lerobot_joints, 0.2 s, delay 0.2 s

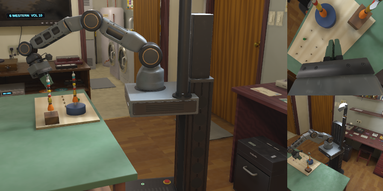R joints 6 52 67 12 91 20, 551 -12 156, -46 27 -84, 50 87 0, 3. Torso joints 519. Base. Camera 289 1415 516, -13 -95 -29, -99 14 0
{"j1.pos": 6.2, "j2.pos": 52.3, "j3.pos": 66.7, "j4.pos": 12.5, "j5.pos": 91.1, "j6.pos": 20.3, "grip.pos": 3, "t1.pos": 519.1, "forward.pos": 0.0, "left.pos": 0.0, "turn_left.pos": 0.0}

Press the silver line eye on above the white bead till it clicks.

{"j1.pos": 9.1, "j2.pos": 37.1, "j3.pos": 85.5, "j4.pos": 19.1, "j5.pos": 84.8, "j6.pos": 30.6, "grip.pos": 0, "t1.pos": 519.1, "forward.pos": 0.0, "left.pos": 0.0, "turn_left.pos": 0.0}
